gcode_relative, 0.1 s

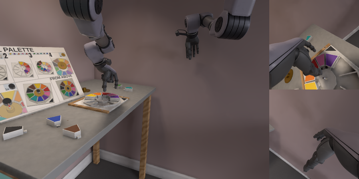R 505 -191 241, 0 -17 -99, 98 -22 4, 96, tips 15 -12 123, 26 105 124, 5 106 125, -16 106 122, -40 102 103. L 290 272 70, 1 0 -100, -90 44 -1, 46, tips 15 -5 125, 24 -87 126, 5 -44 69, -11 -40 62, -27 -37 56. Base. Camera -554 112 286, 97 3 -25, 4 -100 5

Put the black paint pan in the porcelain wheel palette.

T2 G91 G1 X-17.7 Y10.6 Z2.3 A0.0 B0.0 C6.7 S48.7
